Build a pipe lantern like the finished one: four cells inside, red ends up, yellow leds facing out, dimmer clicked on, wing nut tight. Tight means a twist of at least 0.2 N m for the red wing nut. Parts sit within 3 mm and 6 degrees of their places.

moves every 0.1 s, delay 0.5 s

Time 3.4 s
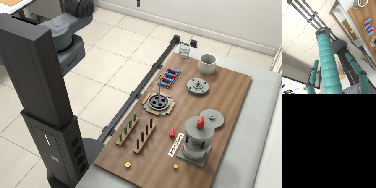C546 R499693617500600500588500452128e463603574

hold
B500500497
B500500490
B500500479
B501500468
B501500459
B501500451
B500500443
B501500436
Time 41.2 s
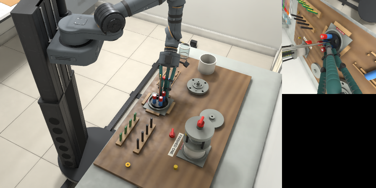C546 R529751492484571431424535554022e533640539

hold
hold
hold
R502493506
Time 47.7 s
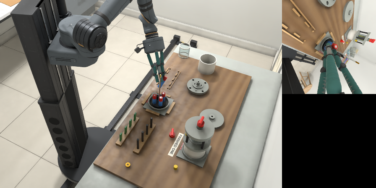C546 R525739506519575436585455472022e495631534

R495506489500524484500e501514492
R495511489500518487500
R498515493499509493500
R500515498
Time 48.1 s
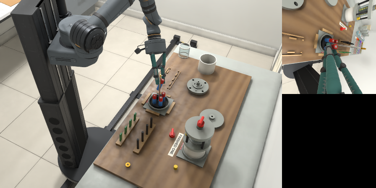C546 R523739501509573433547437438022e496633531

R500510501500500500500
hold
hold
hold
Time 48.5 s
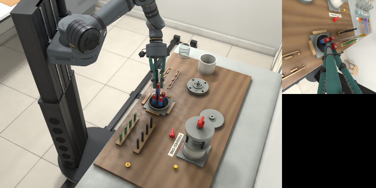C546 R521742497502572430505430429022e497639528

hold
hold
hold
R500502499
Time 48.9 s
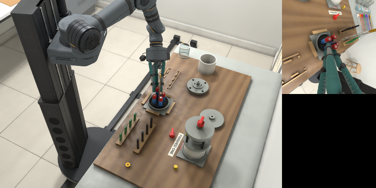C546 R521746496501571430502430429022e498643529

R501505499
R501506500
R500505500
R500503500500500499500
hold
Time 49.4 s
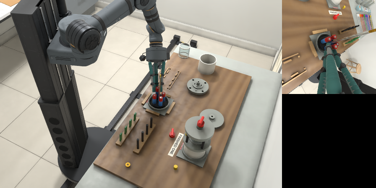C546 R521746496502571430503430429022e498643528

hold
R500504500
R500507500500500500504
R500505500
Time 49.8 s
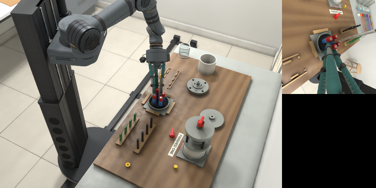C546 R521749496502571430502430429022e498645529

hold
hold
hold
hold
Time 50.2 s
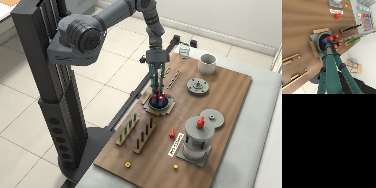C546 R521750496502571430502430429022e498646529

hold
hold
hold
hold
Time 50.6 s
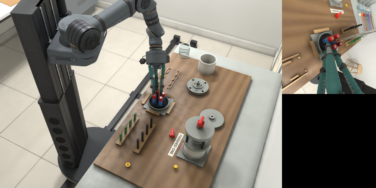C546 R521751496502571430502430429026e499647529

R500493508
R501485517500499501500
R507479526503497503500
R515477530506494506540
R525480532511488511540
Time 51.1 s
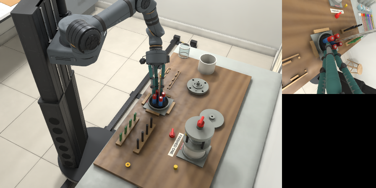C546 R521751496502571430502430429026e499647529

R534483532516483514540
R539486531518480515540
R541489530518478514540e517488484
R543491530518477512540
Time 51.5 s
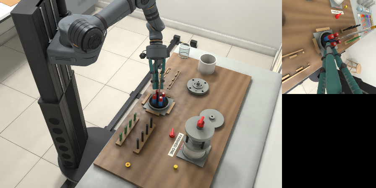C546 R522745503502572431505431428026e498642532

R544492528519476510540
R545493528520476508539
R545495528519475506500
R544496527518476504500
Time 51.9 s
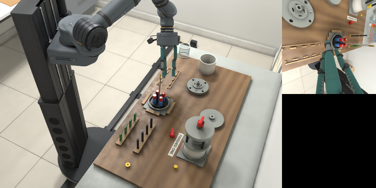C546 R536737517502586449535452419047e504631528

R544497527516479502500
R544499527511486501500
R543502527505493500500
R541505526502498499500
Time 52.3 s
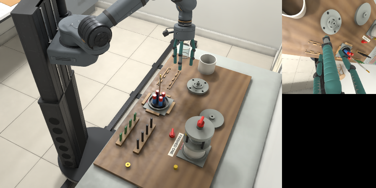C546 R556733529500597476568482429083e513629522

R537508523
R525513515
R513518508
R505519502
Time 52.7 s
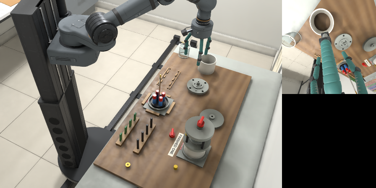C546 R575731541499600499587500450104e526635521

R502516500
R501510500
hold
hold
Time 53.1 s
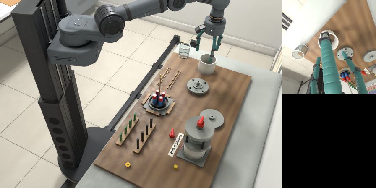C546 R591734550499600501588501452104e537647532

hold
hold
R500506500
R500512500
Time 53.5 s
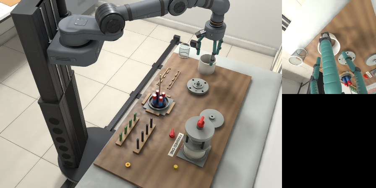C546 R592741551500600500588500452104e538653533

R500514500
R500512500
hold
R500501500
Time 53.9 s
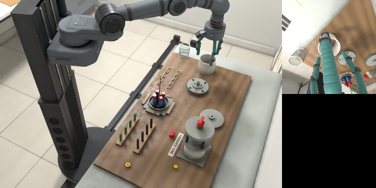C546 R592741551500600500588500452104e538653533

hold
R500500500500500500476
hold
hold
